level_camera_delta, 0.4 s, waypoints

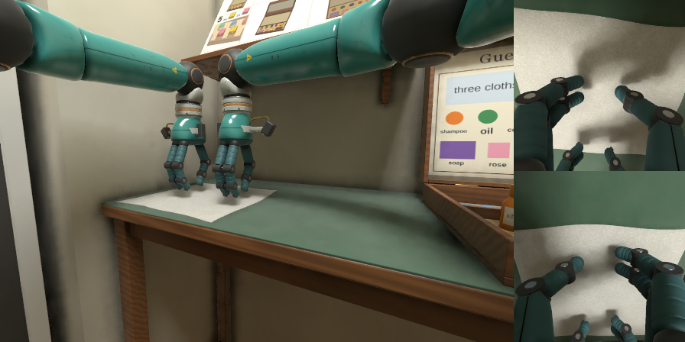R -40 84 432, 0 100 -1, -44 -1 -90, 38, tips 0 -28 146, 12 27 147, -12 27 147. L -156 84 494, 1 100 -1, 45 1 89, 38, tips 0 28 145, 12 -27 146, -12 -27 147. Base. Head 0 7. Camera 116, 0 12 99, 100 0 0

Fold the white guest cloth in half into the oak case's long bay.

R500514500500500500499t500500500i500500500m500500500 L500500501501500500500t500500500i500500500m500500500 B500500500 E500500
